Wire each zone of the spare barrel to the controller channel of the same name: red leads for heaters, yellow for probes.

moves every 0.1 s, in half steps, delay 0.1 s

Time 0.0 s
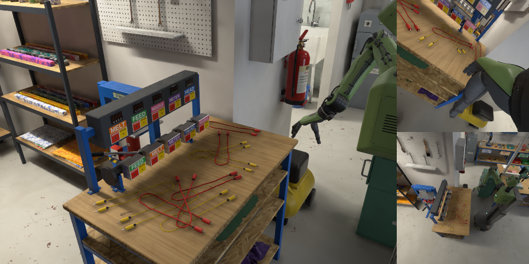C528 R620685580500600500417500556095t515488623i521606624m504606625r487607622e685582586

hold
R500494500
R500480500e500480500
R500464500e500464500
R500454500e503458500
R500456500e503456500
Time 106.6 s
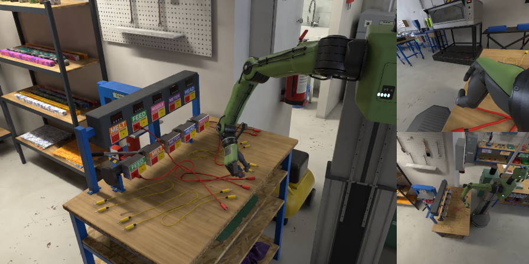C528 R545692521556575464454492412013t517527606i517567608m506543574r490540566e556595557

hold
hold
hold
hold
hold
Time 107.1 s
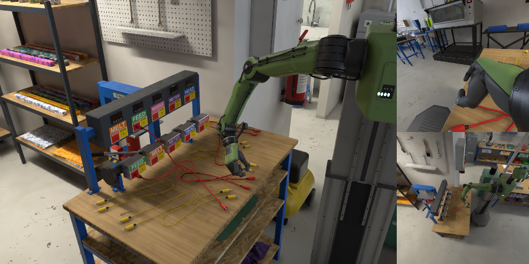C528 R545692522556575465454493412013t517527606i517567608m506543574r490540566e557595558

hold
hold
R497526500509506507500 B500500500
R498552503520512516500
R498560506524514518500
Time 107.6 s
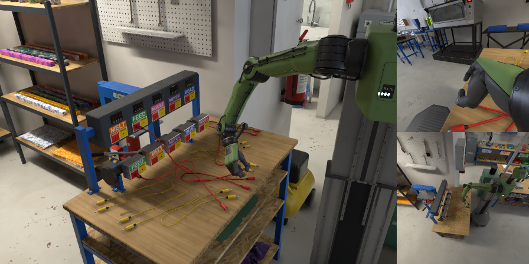C528 R545693522555576465454493412013t517527606i517567608m506543574r490540566e557595558

R498552506520512516500
R499532504513506510500
hold
R500502500502500501500
R500500500
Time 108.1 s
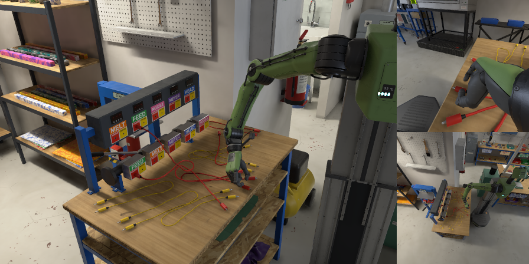C528 R544705523542587473446500416013t517527606i517567608m506543574r490540566e561598560

R500502500
R502514501502502507500
R502526501504506511500
R503532500507506511500
R503530500505506509500
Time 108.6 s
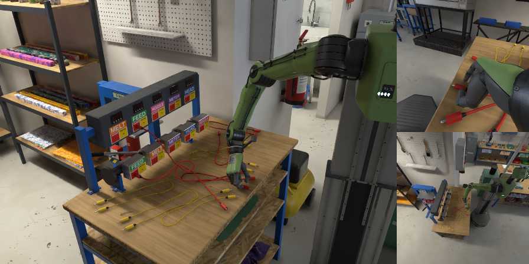C528 R544708524538589474445500417013t517527606i517567608m506543574r490540566e563600560

R500518500503504505500
hold
hold
R500500500
hold
hold
R502500501
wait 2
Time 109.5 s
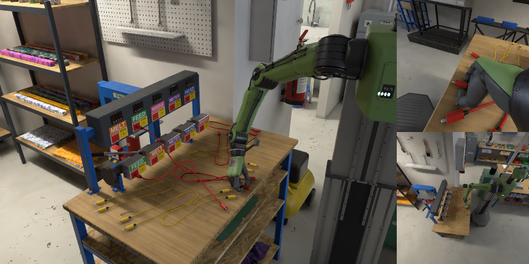C528 R544712524534591476442500418013t517527606i517567608m506543574r490540566e566603560

hold
Rt500505500i500495500
hold
hold
Ri501495500
Ri500495500
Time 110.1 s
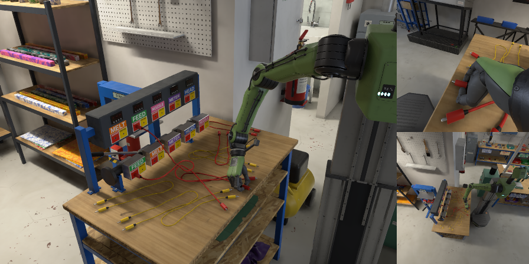C528 R544712524534591476442500418006t517531606i518563608m506543574r490540566e566603560

Rt500501500i500495500
Rt501501499i501498499
Rt501508496i501493495m500500498r500500498
Rt502514492i503487491m500500497r500500497
Rt502515492i503486491m500500497
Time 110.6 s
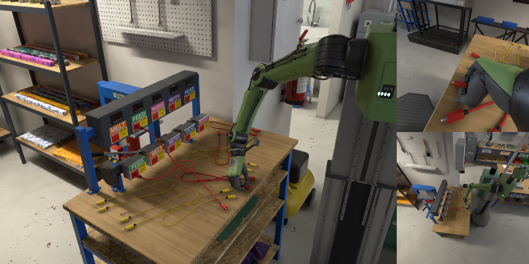C528 R544712524534591476442500418003t518532606i518559607m506543573r490540565e566603560

R500490500498496499500t502516492i503485492m500500497r500500497
R500472500497490495500m500500497r500500497
R500460500495486491500m500500497
R500460500493486489500m500500497r500501497
R501470498496490492500
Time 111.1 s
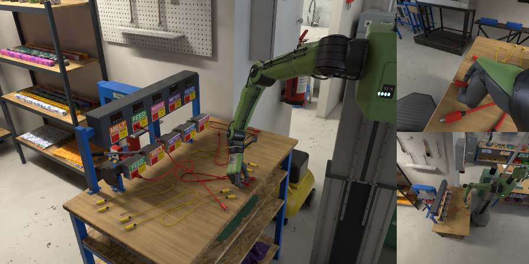C528 R544707524538589476447500415001t518534605i518558607m506544568r490540561e562599560

R500484500m500500497r500501497
R501494498498498499500
hold
Rm500501498r500501499
hold
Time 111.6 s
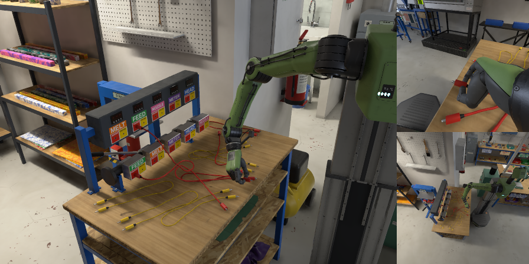C528 R544703524543587476451500413001t518534605i518558607m506544565r490541557e559596560

B501500497
B505500487
R500500500 B510500472
R500500500 B515499457
R500500500 B518499445
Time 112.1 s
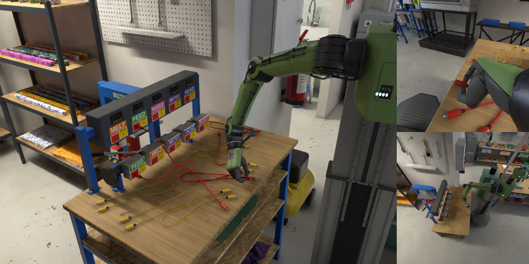C528 R545703527541587473447500416002t518534605i518558607m506545563r490542556e561596561

R500500503 B522499437
B524499431
B525498427
B525498426
B524498430
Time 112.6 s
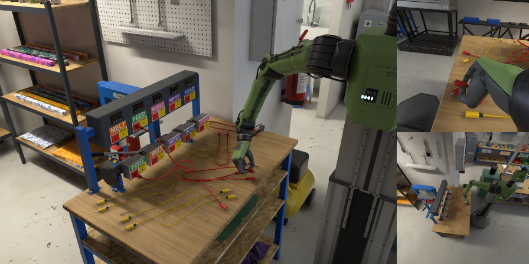C528 R551703541533587464427500432002t518534605i518558607m506545563r490542556e575596569

B522499438
B519499446
B515499457
B510499469
R501500498 B505500484
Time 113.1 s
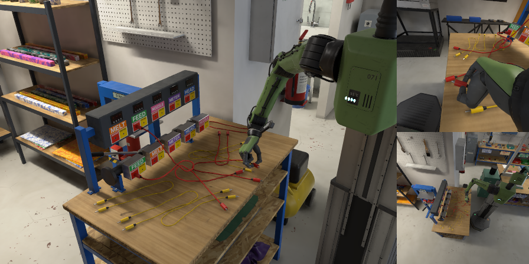C528 R558703550526587458415500448002t518534605i518558607m506545563r490542556e588596574

B507500490
R498500499 B519499482
R498500499 B536499469
B547498463
B549498462
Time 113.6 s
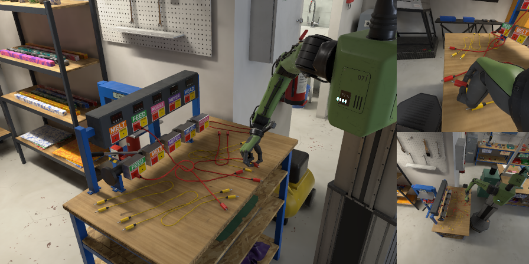C528 R557703550522587456411499455002t518534605i518558607m506545563r490542556e589596572

B542499467
B528499479
B511500491
R508500503
hold
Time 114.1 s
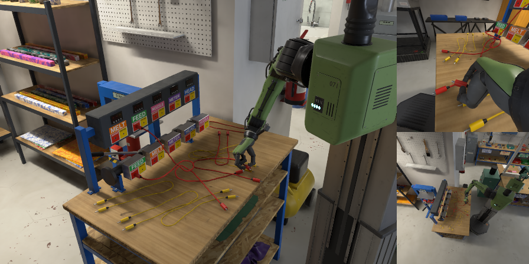C528 R549703547519587455408500462002t518534605i518558607m506545563r490542556e584596565

hold
hold
hold
hold
hold
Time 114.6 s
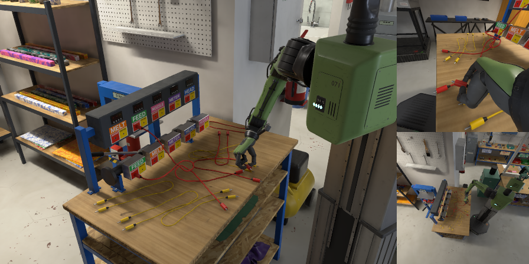C528 R550703547518587455407500462002t518534605i518558607m506545563r490542556e584596566

R472480493492498497500t502517491i504483490r500501499
R438462485483498492500t502519489i504482488
R413448478479498488500i504481488
R404444471477498484500
R401444461480500480500
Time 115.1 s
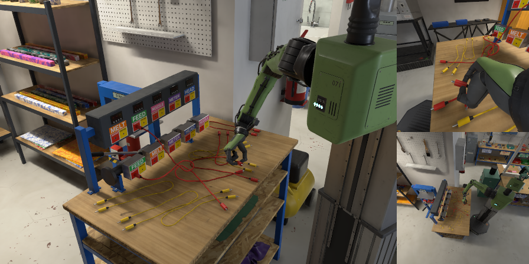C528 R537695543524580445408501461002t518534606i519558607m506545563r490543556e575594567

R404450453488504476500
R406466445500510474500
R412484437510518475500
R431504439518526481500
R451516449523530487500
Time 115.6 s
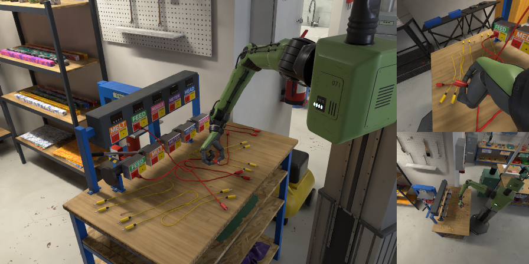C528 R513686529536572440407521469002t518534606i519558607m506545563r490543555e555585567

R468522463526532493500
R478522473526534495500
R484522482527534498500
R487518487527534501500
R492512494527536501500
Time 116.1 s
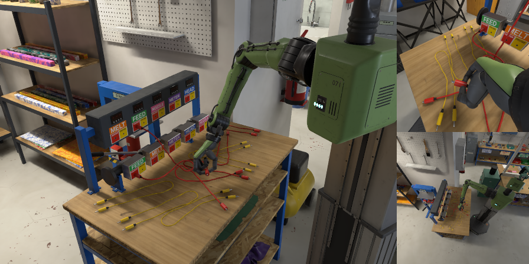C528 R506691521524583449405529504002t518534606i519558607m506545563r490543555e550583566

R494504501526538503500
R495498506526542505500
R497492510525544507500
R496486515522546507500
R492480519520548510500
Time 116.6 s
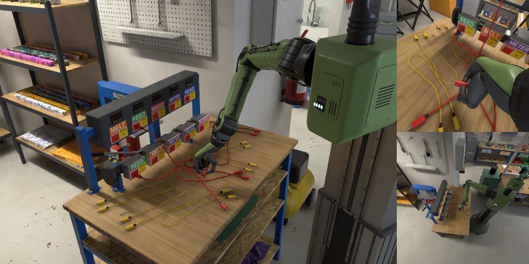C528 R504692523504593464413521544002t518534606i519558607m506545563r490543555e553586567

R487476523517550511500
R485476526515552514500
R479478530510552516500
R474480533509552517500
R468484541509552517500
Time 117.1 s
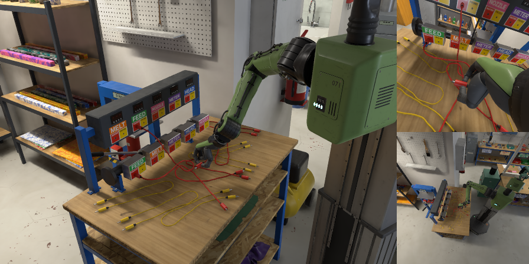C528 R498686530480596480441504581002t518534606i519558607m506545563r490543555e559594566

R464486546509552517500
R461490550509552517500
R460494555508552516500
R462502559508552516500
R462506562507552513500
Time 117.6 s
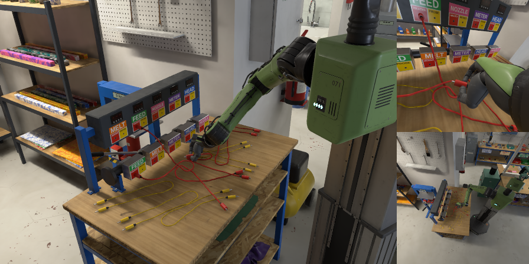C528 R488684544460592501485492599002t518534606i519558607m506545563r490543555e562608560

R465510564507554511500
R468516564507554508500
R475522562508554503500
R483528555506554499500
R491534547503554492500
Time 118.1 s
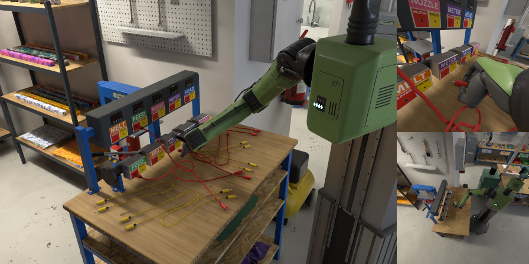C528 R480689561462588527534487593002t518534606i519558607m506545563r490543555e555622548

R496534538500550490500
R483524535498534493500
R471510533497516498500
R477502523
R493500509
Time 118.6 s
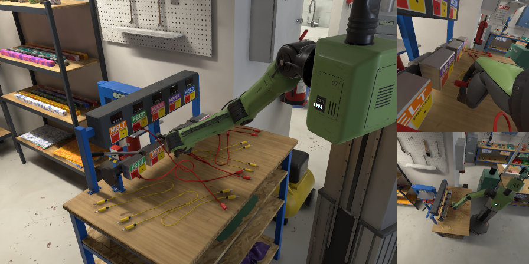C528 R475695570476590535561485578002t518534606i519558607m506545563r490543555e540628534

R502500501500500500500
R503498500
hold
R497500500
R493502502499502502500
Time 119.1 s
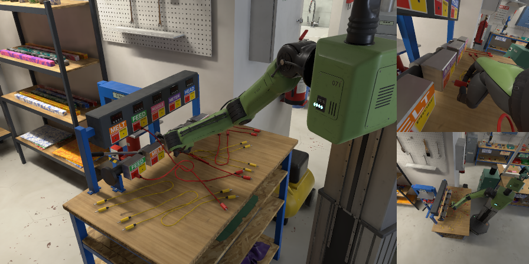C528 R475695571477591535561485578002t518534606i519558607m506545563r490543555e539627533

R489502504498504503500
R488500506
R488498506
R491498505499500502500
R492500504
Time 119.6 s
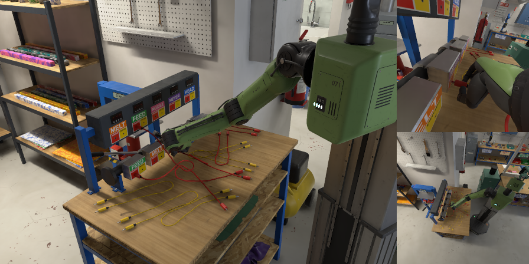C528 R472695572476591534562487577002t517534606i519558607m506545563r490543555e536627532

R489500504499500502500
R488500506499500502500
hold
hold
R490498503t505519489
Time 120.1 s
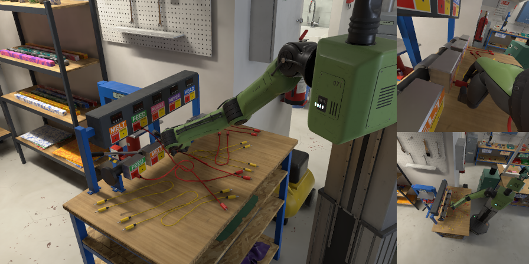C528 R472695573475591534563489577001t516534605i519558607m506545563r490543555e534626531

hold
hold
R486500505499498502500
R482500506
R481500508498500503500
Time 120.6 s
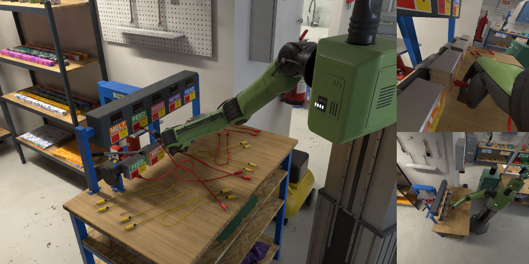C528 R471696573475591533563489577001t517534605i518558607m506545563r490543555e534626531

R477498510
R476498512t503519489
R475498513497498500500
hold
R477500510
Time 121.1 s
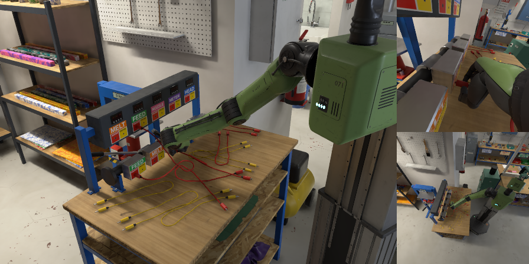C528 R470695573474591532563491577001t515535605i518559607m506545563r490543555e532626530

hold
R478500508499498502500
hold
Rt506520488i505479486
R477498510t506521487i505477484
Rt506522487
R474500510
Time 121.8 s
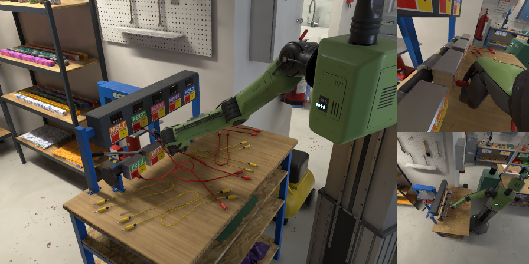C528 R470696573474591532564491577001t514536604i518559607m506545563r490543555e532626530

R474500510497498500500
R479500507497498500500t507522486
hold
hold
R490498503501498498500t504512494i503487493
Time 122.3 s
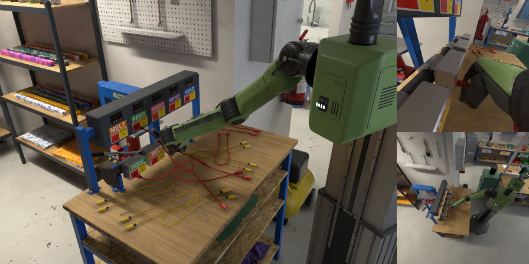C528 R469696574474591532564491577000t514536604i518559607m506545563r490543555e531625530

R500498500t499500500i500499500
R499498502501498498500t499499500i499501500
R499496502501498498500t498497500i495501499
R507484495504498495500t500496500i499502499
R517468485507500495500t501494501i499504499m500499503r500499502
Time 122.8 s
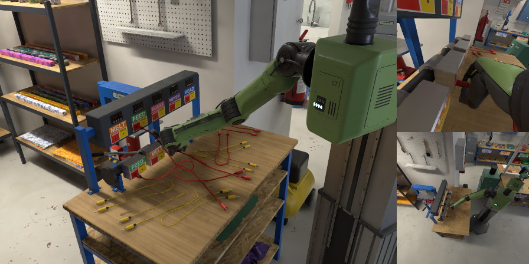C528 R469695574474591533563489577004t513533605i518562608m506545563r490543555e533626531

R531460473511500493500t502496501m500500506r500499505
R541462464512496494500t503497501i499503500m500499507r500499505
R539468460508480499500m500500506r500499505
R530472458506462502500m500500505r500499505
R521472453500450503500r500499504
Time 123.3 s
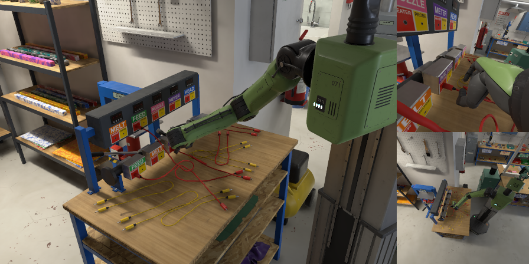C528 R478686566473588539554481582011t516528606i518566607m506543571r490542562e543626538

R512474446498446503500m500500502r500499503
R504476437493444502500r500499502
R496476434490444503500m500500501
R492476433490444503500
R488476435490446503500
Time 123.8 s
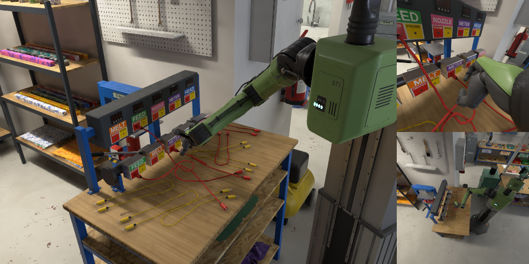C528 R479678550456588517509486599011t517528606i517566607m506544574r490540566e556617552

R482478435490446503500
R478480437490446503500
R476482446490454503500
R478486457493464502500
R486494476496478502500
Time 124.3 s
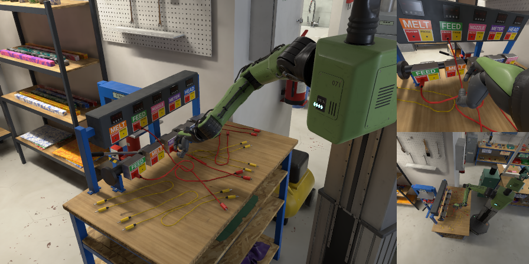C528 R475673535453588491467493594011t517528606i517566607m506544574r490540566e554603561

R496498492
hold
hold
R502500501 B499500502
B495500508
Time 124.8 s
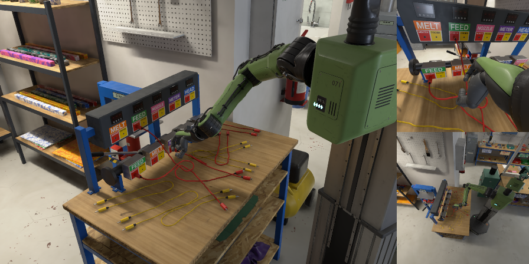C528 R473672531454587484458494591011t517528606i517566607m506544574r490540566e552599562

B488500520
R501500498 B478499535
B470499550
B463498560
R503498500 B457497568
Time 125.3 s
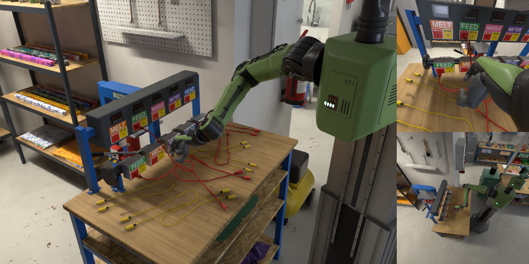C528 R474672520456587479449494586011t517528606i517566607m506544574r490540566e550599560

R498498499500500500500 B454497574
B453497575
R500500500 B454497574
B456497570
B461497563
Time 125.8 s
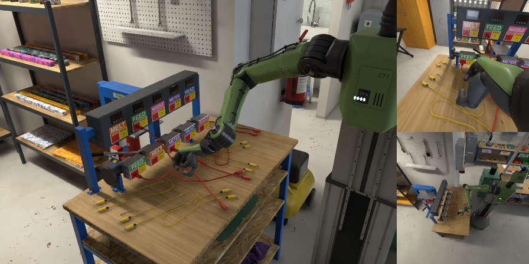C528 R482672496463587468428494569011t517528606i517566607m506544574r490540566e545600555

B466498553
R497502500 B474499540
B483499526
R499500502 B492499513
B492499507
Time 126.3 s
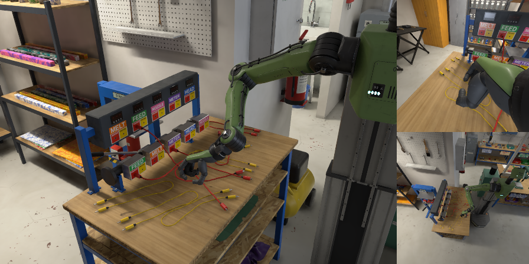C528 R489672483468587463418494556011t517528606i517566607m506544574r490540566e542600550

R498502499 B483499511
B468499521
R507496508 B455498528
R508494509 B445498534
B440498538
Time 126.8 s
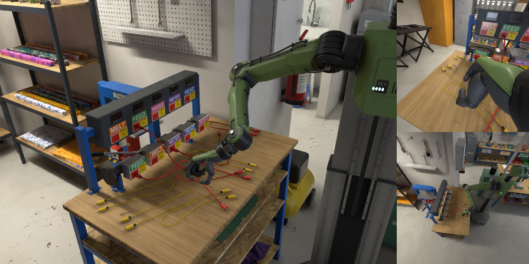C528 R495673484471588461414494551011t517528606i517566607m506544574r490540566e544599555

R500500500 B438498539
B442498538
B448498534
B459499527
B472499518
